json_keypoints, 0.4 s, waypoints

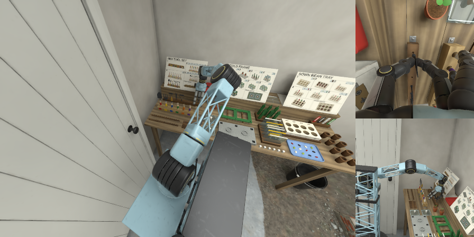R 214 -811 102, -1 10 -99, -19 98 10, 0, tips 0 -10 175, 30 110 168, 0 8 177, -30 110 168. Base. Head -63 49. Camera -25 133 872, 30 -59 -75, -89 -45 0
{"arm": {"points": [216.1, -823.0, 220.9, 216.4, -820.5, 100.5, 212.5, -801.0, 102.5], "thumb": [0.0, -10.3, 174.9], "index": [30.3, 110.1, 168.1], "middle": [0.0, 8.2, 177.2], "ring": [-30.3, 110.0, 168.5]}, "base": [0.0, 0.0, 0.000], "head": [-1.100, 0.851]}

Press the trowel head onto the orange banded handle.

{"arm": {"points": [240.4, -776.5, 286.6, 240.7, -773.7, 166.2, 237.1, -754.1, 168.3], "thumb": [0.0, 13.3, 162.1], "index": [30.3, 97.2, 175.0], "middle": [0.0, -27.6, 154.5], "ring": [-30.3, 99.2, 175.0]}, "base": [-0.1, 0.0, 0.000], "head": [-1.098, 0.851]}
